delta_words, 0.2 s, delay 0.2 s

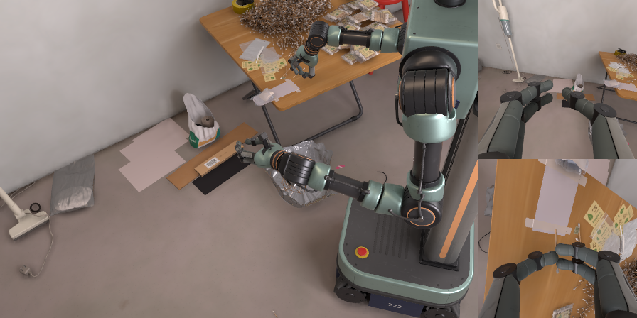R 112 1260 1537, -28 92 27, -68 -39 62, 0, tips 0 -7 129, 12 6 131, -12 5 131. L -88 1082 1006, -63 31 71, 75 1 66, 13, tips 0 16 145, 12 -15 146, -12 -14 147. Camera 1853, -7 75 66, 100 10 0

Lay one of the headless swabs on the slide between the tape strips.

R left 58 down 26 near 43 tipnear 16 cw 17 tipright 11t500502499i500498499m500498499 L left 1 down 1t500500500i500500500m500500499
